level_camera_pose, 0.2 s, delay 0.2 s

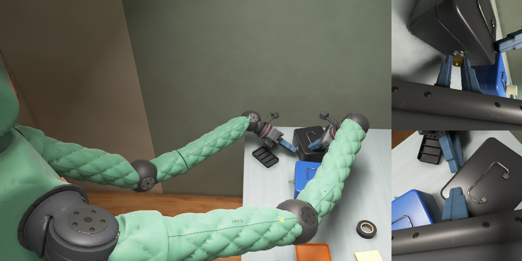R 375 1076 1030, -52 79 32, 51 -1 86, 0. L 312 1134 1077, 80 47 -37, 10 -71 -70, 17. Camera 1172, -5 68 73, 100 7 0
R594769508448579532551499586000 L578784519580547463510429430017

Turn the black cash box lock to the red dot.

R593772507448580531551500586002 L578784519578557475510449415000
